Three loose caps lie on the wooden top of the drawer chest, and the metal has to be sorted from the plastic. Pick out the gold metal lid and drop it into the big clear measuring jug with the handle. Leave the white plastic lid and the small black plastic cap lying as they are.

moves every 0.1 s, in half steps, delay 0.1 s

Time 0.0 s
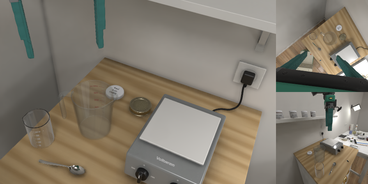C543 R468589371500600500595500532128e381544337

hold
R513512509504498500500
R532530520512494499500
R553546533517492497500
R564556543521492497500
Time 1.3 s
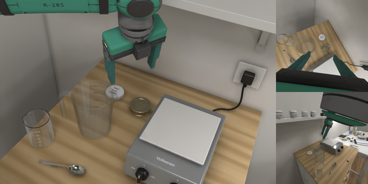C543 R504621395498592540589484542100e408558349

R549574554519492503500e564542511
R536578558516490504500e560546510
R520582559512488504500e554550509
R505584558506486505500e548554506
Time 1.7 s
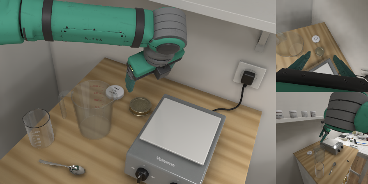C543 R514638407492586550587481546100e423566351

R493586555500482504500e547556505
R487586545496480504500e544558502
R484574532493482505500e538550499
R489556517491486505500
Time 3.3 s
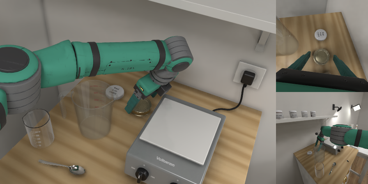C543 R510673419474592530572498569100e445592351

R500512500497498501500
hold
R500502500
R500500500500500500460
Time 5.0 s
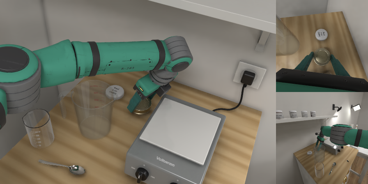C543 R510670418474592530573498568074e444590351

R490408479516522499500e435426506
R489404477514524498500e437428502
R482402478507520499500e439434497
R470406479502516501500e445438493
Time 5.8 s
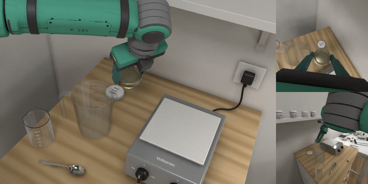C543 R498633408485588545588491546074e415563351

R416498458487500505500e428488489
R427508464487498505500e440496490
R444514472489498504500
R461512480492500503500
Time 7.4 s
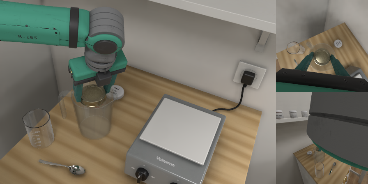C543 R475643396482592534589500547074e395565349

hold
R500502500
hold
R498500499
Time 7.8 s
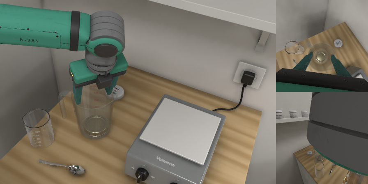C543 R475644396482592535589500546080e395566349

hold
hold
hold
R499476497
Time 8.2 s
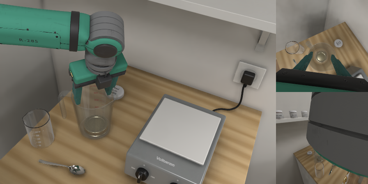C543 R475644396482592535589500546080e395566349

R499450493
R498430481e495456487
R495424473e491448482
R491422464e487452480
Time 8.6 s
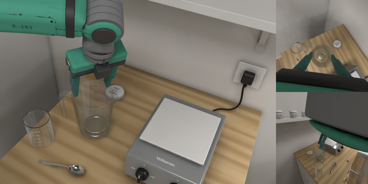C543 R475632393482592535589500546080e394561348

R488430461500500500540e486458479
R492444462499500502540e490464484
R495460471497500501530e495474488
R497478483
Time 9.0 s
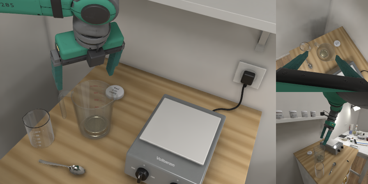C543 R473618385482592535589500546120e391551343

R498492495
R500500500
hold
hold
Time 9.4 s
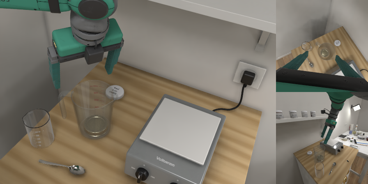C543 R473617384482592534589500546120e390549342

hold
hold
hold
hold
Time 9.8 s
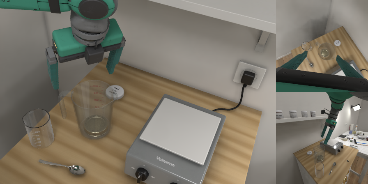C543 R473617384482592534589500546128e390549342

hold
hold
hold
hold
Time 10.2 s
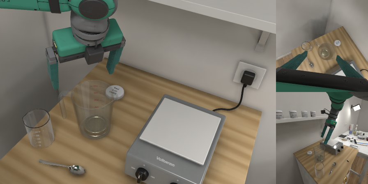C543 R473617384482592534589500546128e390549342

done
